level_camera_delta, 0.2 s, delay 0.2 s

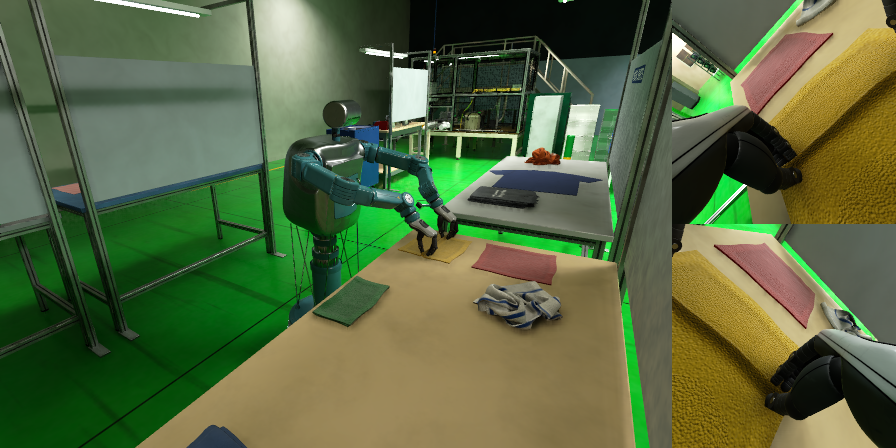R 349 617 1347, 0 100 0, 79 0 -62, 12, tips 15 31 125, 21 56 126, 4 59 125. L 475 617 1509, 0 100 0, -79 0 62, 11, tips 15 -32 125, 21 -57 126, 4 -59 126. Base. Camera 1435, -1 34 94, 100 3 0

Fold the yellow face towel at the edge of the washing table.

R499503500500500500488t500507500i500492499m500492500 L500504501500500500489t500494500i500510499m500508500
